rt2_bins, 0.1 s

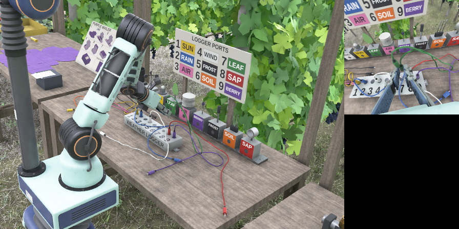R 554 209 153, 74 6 -67, 12 -99 4, 15. Base. Camera -454 -942 922, 60 66 -45, 75 -65 5

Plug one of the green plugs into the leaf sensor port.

0 131 114 138 119 123 150 254 128 128 128
